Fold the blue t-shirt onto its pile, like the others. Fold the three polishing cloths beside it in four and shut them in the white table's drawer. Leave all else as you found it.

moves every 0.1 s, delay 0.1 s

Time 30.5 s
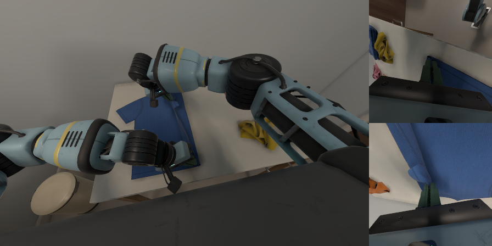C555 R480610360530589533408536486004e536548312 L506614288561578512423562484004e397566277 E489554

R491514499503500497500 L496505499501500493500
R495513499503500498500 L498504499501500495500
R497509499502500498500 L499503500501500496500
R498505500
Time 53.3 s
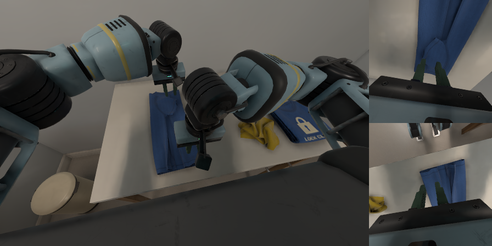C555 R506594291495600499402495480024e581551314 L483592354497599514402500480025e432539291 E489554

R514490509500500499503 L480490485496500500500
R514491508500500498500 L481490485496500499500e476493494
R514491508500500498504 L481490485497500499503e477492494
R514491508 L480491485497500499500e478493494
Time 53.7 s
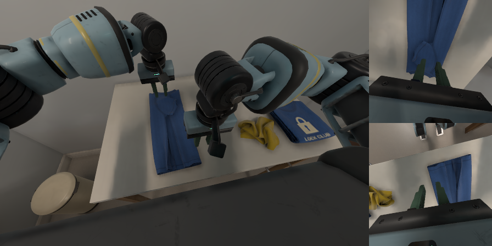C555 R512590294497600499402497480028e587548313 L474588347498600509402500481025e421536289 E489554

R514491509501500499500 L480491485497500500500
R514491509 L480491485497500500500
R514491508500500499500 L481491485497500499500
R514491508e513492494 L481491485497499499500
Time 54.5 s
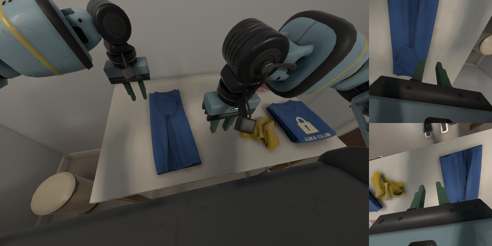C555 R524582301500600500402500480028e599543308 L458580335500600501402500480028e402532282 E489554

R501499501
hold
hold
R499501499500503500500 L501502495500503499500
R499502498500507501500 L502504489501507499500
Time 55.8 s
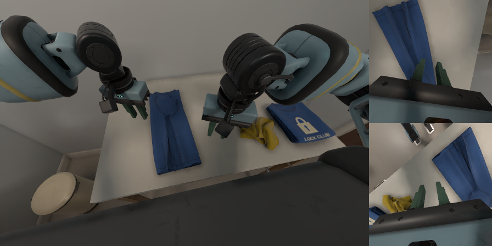C555 R522587299494600498403495523028e601545308 L461586317506600503403505523028e392536276 E489554

R496507496498516502500 L506508482501515497500
R496507496498515502500 L505508482501515497500
R496507497499515502500 L505508482501516498500
R496508497499515502500e501501500 L506508483502516498500e496503496
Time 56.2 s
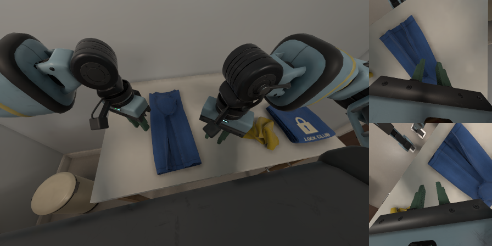C555 R520590297490599497411492546028e601548307 L463590309511599503412508546028e388540274 E489554

R495508497498515502500 L506509484502515498500
R495508496498516503500 L506509484502515498500
R494510496498515502500 L506510483502515498500
R494511496497515502500 L507511482502515498500
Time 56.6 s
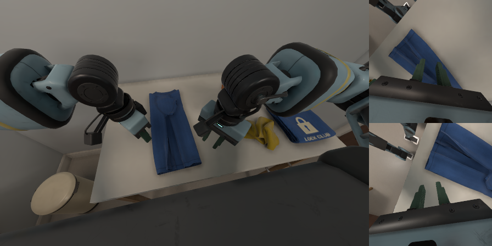C555 R518593295486599497425491566028e601549307 L466593301514599504425508566028e386542273 E489554

R493512496497515502500 L507512483503515498500
R493513496497515502500 L508512484503515498500
R493513496497515502500 L509512484503515498500
R493513496497515502500 L509512485504515498500
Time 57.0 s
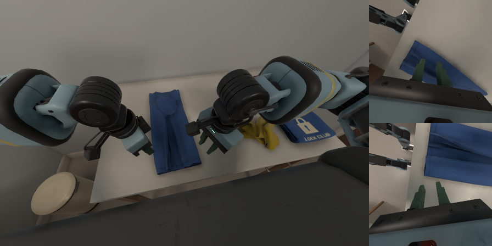C555 R515599293483598496443493582028e600553307 L470599294518598504443507582028e385546272 E489554

R492514496497515502500 L509512486504516498500
R492515496497515502500 L509513486503516498500e502506501
R492515497496515502500 L509514487503515498500
R492514497496515502500 L509512489503514498500
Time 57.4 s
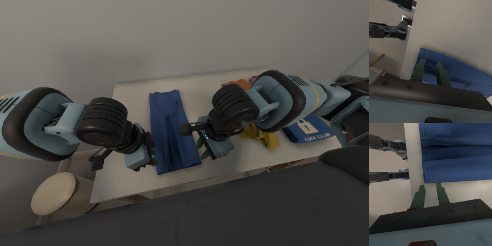C555 R511605292479598495464496593028e599558307 L474605288521598505465503593028e386549272 E489554

R493512498498512501500e496506501 L507510491503512499500
R495509498499508501500 L505507494502509499500
R498504499499505501500 L503504497
hold
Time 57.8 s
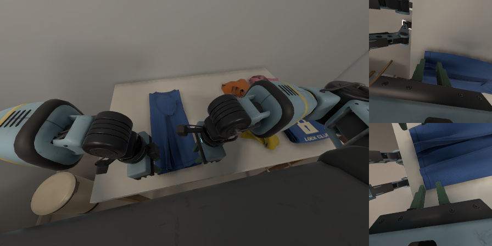C555 R508610291476597496479500598028e597562307 L476608284524597504480500598028e387552273 E489554

R500500500500500500500 L500500500500500500500
hold
R500501500500500500503 L500501500500500500503
R501504501 L500503501
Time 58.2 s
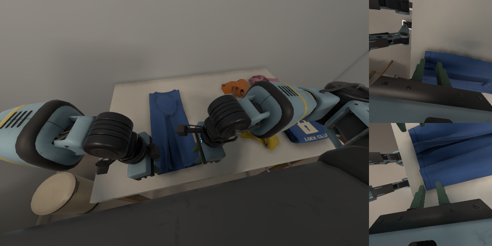C555 R508610291476597496480500598028e598562307 L477609284524597504480500598028e387553273 E489554

R501507502500500500503 L499507502500500500504
R500511503 L498511503
R500514503500499499500 L498514503
R501512503 L499512503
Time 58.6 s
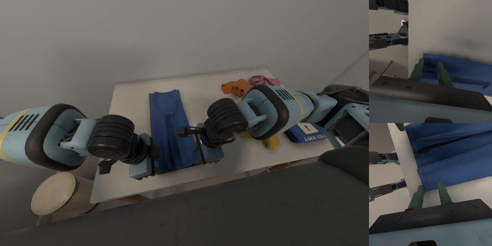C555 R509614292476597495480500598034e598564307 L476612285524597504480500598034e387555272 E489554

R501508502500500500500 L499509502
R501504501
L500501500
hold
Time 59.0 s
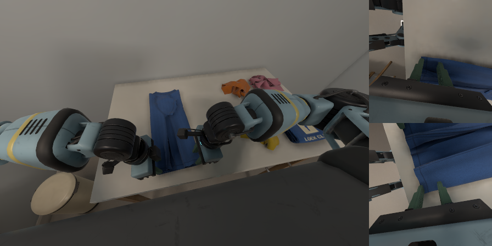C555 R509617292477597495480500598034e598566306 L476616286524597504480500598034e386557272 E489554

hold
R500501500 L500501500
R499502500
R499502500 L501502500
R499502500 L501503500
R500503500 L501503500
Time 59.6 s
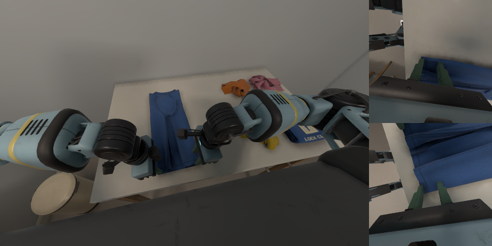C555 R509617292477597495480500598034e598566306 L476616286524597505480500598034e387557272 E489554

R500503500 L501502500
R500502500 L501502500
R499502499 L501503501
hold
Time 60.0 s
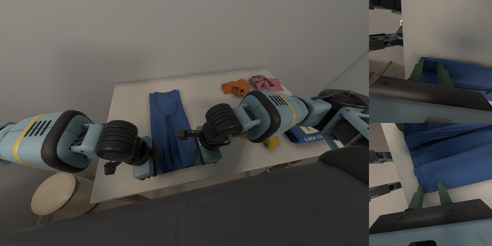C555 R508618292477597495480500598034e598566306 L476617286524597504480500598034e387558272 E489554

R500502500 L500503500
hold
hold
R500502500 L500502500500500500500
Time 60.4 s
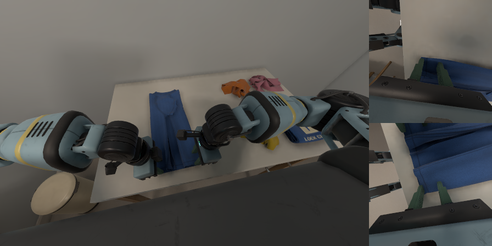C555 R508619292477597496480500598034e598567306 L476618286524597505480500598033e387558272 E489554

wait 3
L500503500
R500503500
hold
R500502500500500500495 L500503500499500500496
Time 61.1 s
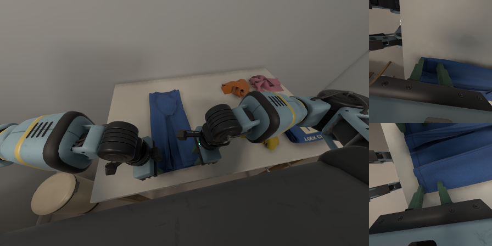C555 R508619292477597496480500598034e598567306 L476618286524597506480499598033e387559272 E489554

R500502501 L500503501
R499503502499500500494 L500502502499500500494
R499502503 L500503502
R500502503500500500495 L500503502500500500495
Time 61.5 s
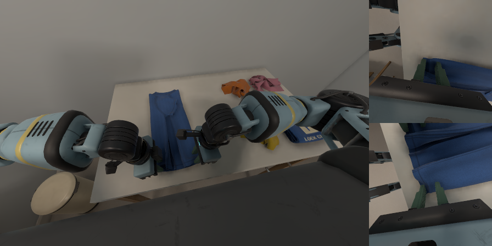C555 R508619293477597495480500598024e598567306 L476618287524597505480500598024e387558272 E489554

R500503504 L499503503
R499503503500500500495 L499503503499500500495
R499503504 L499503503
R500502503500500500495 L499503503499500500495
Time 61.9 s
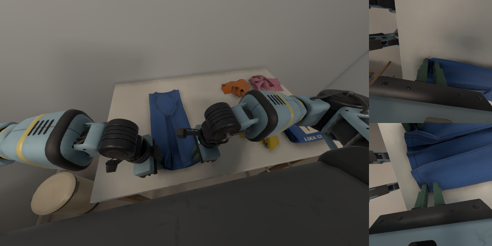C555 R508619294476597495480500598015e598567306 L476618288524597505480500598014e387558272 E489554

R500502504 L499503504
R500503503499500500495 L499503503500500500495
R500503503499500500495 L499503503500500500495
R500503503
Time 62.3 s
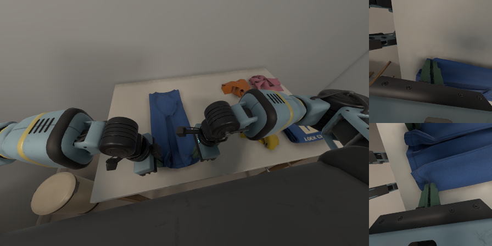C555 R508619295476597495479500598003e598567306 L476618289524597505481500598005e387558272 E489554

L499503502
hold
L500503501500499501490
hold
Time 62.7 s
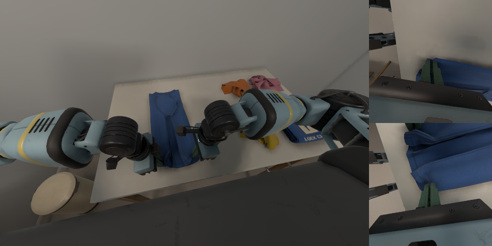C555 R508619295476597495479500598003e598567306 L476618290524597505480500598004e387558272 E489554

L499503501500500500500
hold
hold
R500497503501500499500 L499497502
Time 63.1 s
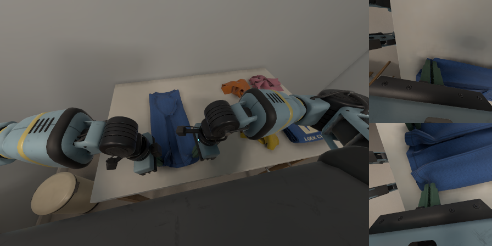C555 R508619295476597495479500598003e598567306 L476618290524597506480499598004e387558272 E489554

R499491505 L499491504
R498483507501501500500 L499483507501500501500
R498477509502501500500 L498477509
R498475510502500500500 L497475511501500501500
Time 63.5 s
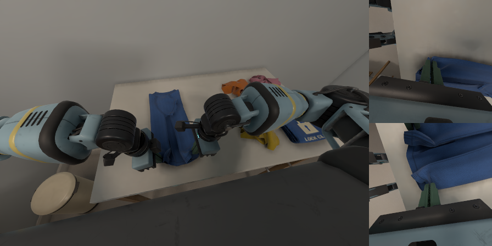C555 R507613298477597497480499598003e597564307 L475612291523597506480498598004e387556272 E489554

R496475512 L497477513502500500500
R496477513501500500500 L497478514
R496478514502500500500 L496478515501500501500
R496479516502500500500 L496479517501499501500
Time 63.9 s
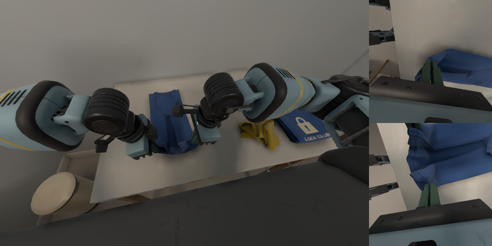C555 R506603303477597499480496598003e596559309 L474602297523597508480496598004e387550273 E489554

R496481517502500500500 L496481518502499501500
R495482519 L495482520e501487501
R495483520501501500500 L495483521502500500500e502486501
R495484521502501500500 L495484521e502489501
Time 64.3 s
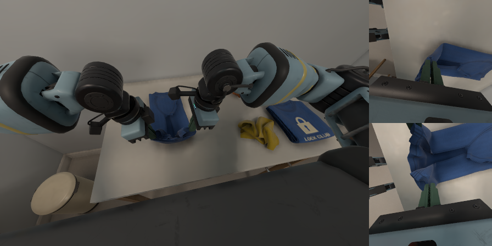C555 R504594311477597501480494598003e593554310 L472593306522597511479494598004e387545274 E489554

R495485521502500501500 L495486522501500501500e504493503
R495486522502500501500 L494487523502500501500
R495489523502500500500 L494489524
R494490524 L494491525502500501500
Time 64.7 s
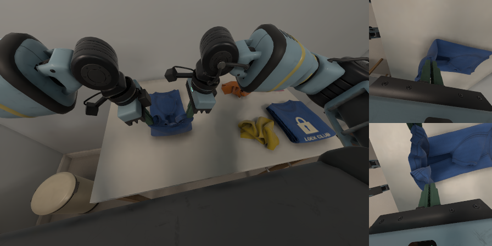C555 R501588321476597504481491598003e591550312 L469587315521597513479492597004e389541274 E489554

R494492525502501500500e491491503 L494492525
R494493525 L494493526502499500500
R494494525502500500500 L494495525502499500500
R495497520 L495497520
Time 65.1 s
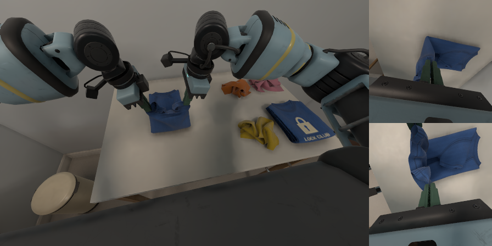C555 R499584332476597506482489598003e587547313 L467583327520597515479489597004e391540276 E489554

R496498514 L497498515501500501500
R499499508 L498499508
L499500502
hold
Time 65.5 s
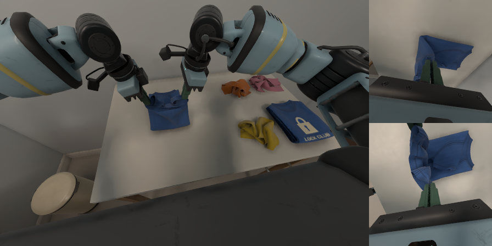C555 R497584337476597507481488598003e584546314 L466583332519597516479488597004e393540278 E489554

hold
hold
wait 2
R498500505501500500500 L499500505
R497500512 L497500512501500500500
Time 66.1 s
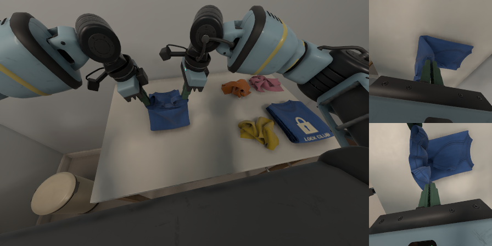C555 R497584338476597507481488598003e584546314 L465583332519597516479488597004e393540278 E489554

R496501519501500501500 L495501519502500500500
R494502523502500501500 L494502523502500500500
R494503525502501501500 L494503525502500500500e509500506
R494503525502501501500 L494503526502500501500e510498506
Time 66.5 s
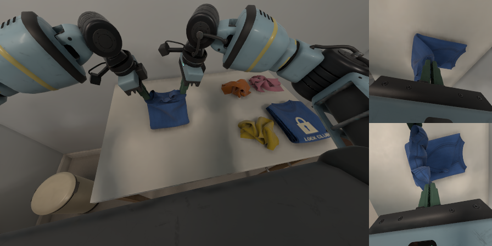C555 R495584346475596510482486597003e581547315 L463583341519596518479486597004e395540279 E489554

R495505524 L494505525502500501500e510502506
R495507524502500500500 L494507524502499500500e510503506
R495510523502500500500 L494510523502499500500
R494512522502500500500 L495512522502500501500
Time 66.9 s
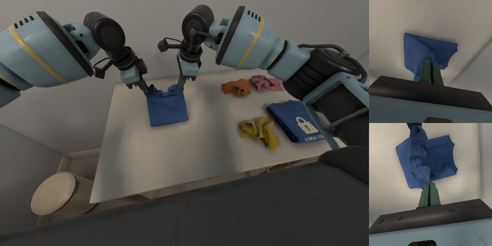C555 R493587357475596512482483597003e575547316 L461585352519596520478484596004e400540282 E489554

R495515521502500500500 L495515521502500501500
R496515520502500500500 L495515520
R496516519502501500500 L495516519502500501500
R496517518502501500500 L496518518502500501500
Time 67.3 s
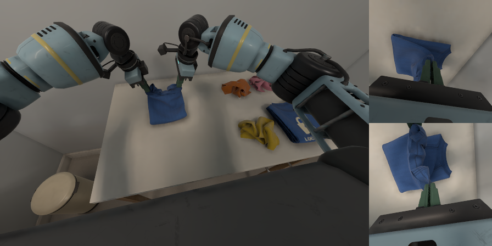C555 R491593366475596514482481597003e570549316 L458592361518596522479482596004e405544284 E489554

R496519518502500500500 L495519517502499501500
R496520516502500501500 L496520516502499500500
R497520514502500501500 L496521514502500500500
R498521513502500500500 L497522512502500501500
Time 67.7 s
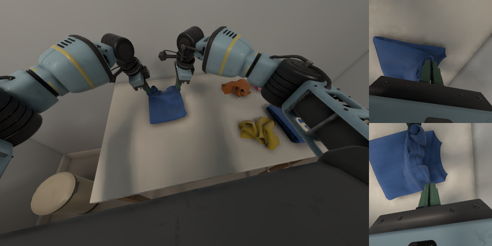C555 R489602373474595516483479596003e564553316 L457600368517595525478479595004e410548286 E489554

R498523512502501500500 L497523511502500501500
R498523510502501500500 L498522510502500501500
R499519507502500500500 L498518507
R498512504 L500513504501500500500
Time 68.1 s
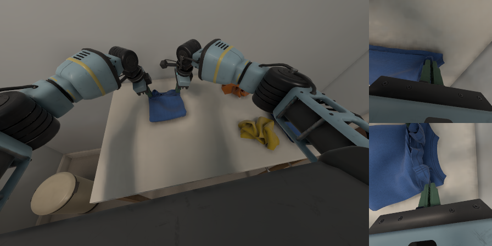C555 R488612378475595519484477596003e560557316 L455610373516595527479477595004e415554288 E489554

R499507502501500500500 L500507502e501500499
hold
L499500500
hold
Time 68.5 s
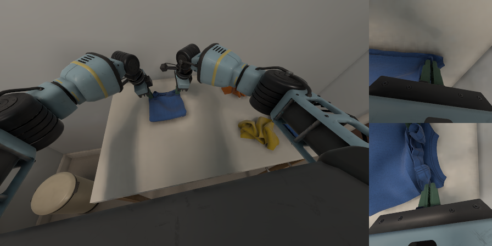C555 R488615379475595520483475595003e558559315 L455613374516595527479476595004e416555288 E489554

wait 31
R500500501500500500504 L500501501500500500510
R499500502500500500509 L500501502500500500508
R499500503 L500501502
R499501503500500500504 L500500503500500500504
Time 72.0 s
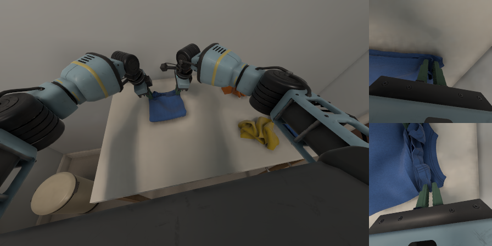C555 R488615379475595520484475595012e558559315 L455613374516595527479476595012e417555288 E489554

R499501503 L500500503
L500501502
hold
hold
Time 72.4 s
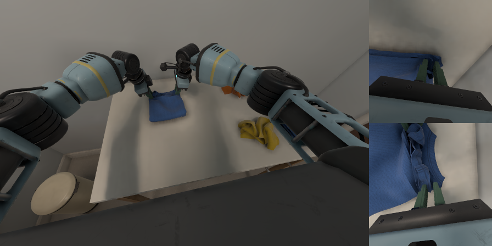C555 R487615380475595520483475595016e556559315 L455613375516595527479476595016e419555288 E489554

hold
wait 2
R499501506502500500500 L499501506503499501500
R498502513504500501500 L498501513505499501500
R495501520506501501500 L497501520507499502500
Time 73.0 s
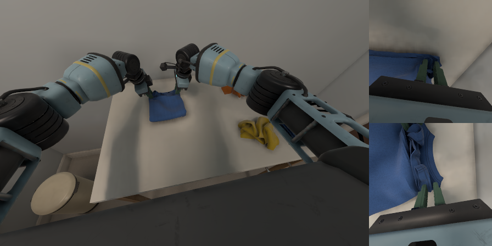C555 R487615382475594522484473595016e556559315 L455613377515594530478473594016e419555289 E489554

R493498524507501501503 L497499525508499502500
R495490519506500501500 L498492519506499501500
R499483510503500501500 L498485510503499501503
R502478502 L498478502501500500500
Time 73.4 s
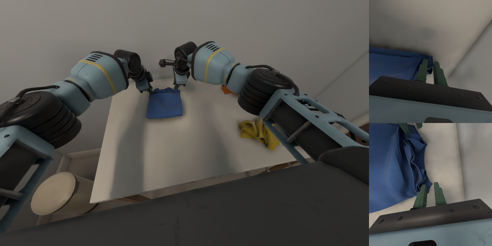C555 R485613391473592530485465593019e549558314 L454611385513591539477465591016e426556290 E489554

R504476497499500500506 L498476496499500500506
R505477492496500499500 L498478490496500499500
R507480487493499499504 L500481485493501498504
R508485482492499500500 L500485479492501497500
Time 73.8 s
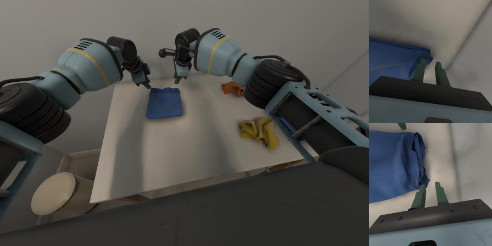C555 R487602389474593526485469594029e552553315 L453601383514593535477468592029e423551290 E489554

R509488478493499500503 L502488476493501497503e478491494
R508490476494499499500 L502490474494501498500
R508492476494499499500 L503491473495501498500
R508493476494500500500 L503492474495501498500
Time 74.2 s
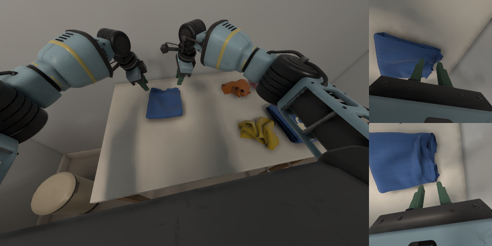C555 R491597379474595517483478596032e560551316 L454596372517595526478478595032e414547288 E489554

R509493476495500500505 L503492475495501499505
R509494476495499500500 L503493474496501499500
R508494476495499499500 L503493474496501498500
R508494476496499499500 L503493474496500498500e484495493
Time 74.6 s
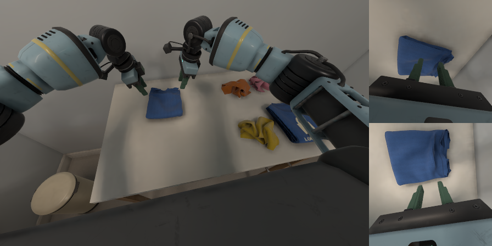C555 R494594368474596509482486597037e569550316 L455593360520596520479484596037e405546284 E489554

R507493476496499500504 L503494475496500499503e486494493
R507495481497500500500 L502495479496501499500
R505496487498500500500 L502496485
R502499493 L500499493
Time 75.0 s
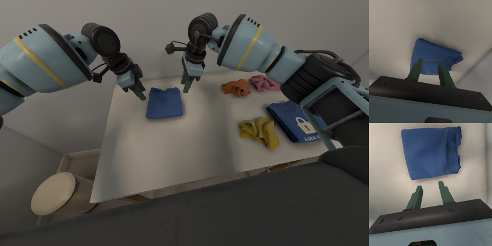C555 R498591359474597505482490598041e576550316 L456590350522597515479490597040e398544281 E489554

R500500498499500500500 L500499498499500500500
hold
hold
R498505496500501500500 L501506498500501500500
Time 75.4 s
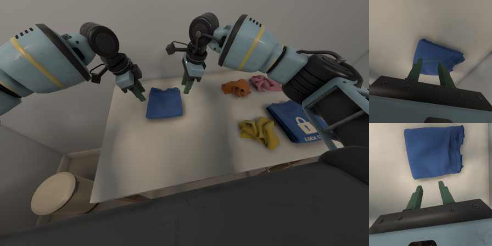C555 R498591358474597504481491598041e577550315 L456590349522597514479491597040e397544280 E489554

R495511492500502500500 L502512495500503500500
R492518487499503500500 L502518492500504500500
R490522483499504500497 L502522491499504500500
R489525481500505500500 L503524490499505500500
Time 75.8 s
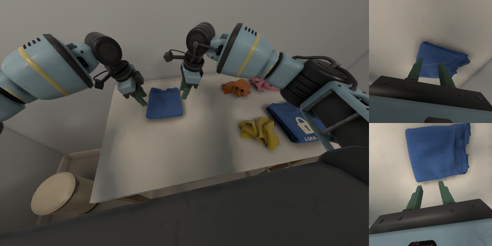C555 R495597353475597504485492599040e577553315 L457596347522597512483491598040e396547280 E489554

R490524482500505501500 L503523489500505500500
R492520486499504501500 L502519491500504500500e496507497
R494513490 L501514494499503500500e498503498
R497506494500501500500 L501507497
